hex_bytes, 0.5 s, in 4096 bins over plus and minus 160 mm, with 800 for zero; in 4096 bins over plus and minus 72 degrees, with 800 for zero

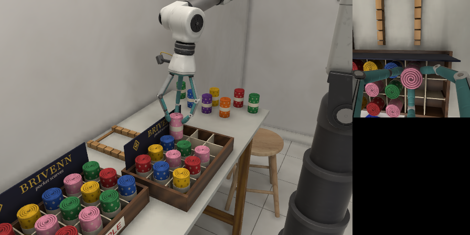R -9 401 777, -13 99 -8, 87 16 48, 38, tips 0 -24 199, 22 13 199, -23 13 199. Base. Camera 531, -1 46 89, 100 2 0

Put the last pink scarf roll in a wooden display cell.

7F483B90A7F781882ADD680080080080080080080F812807800800800
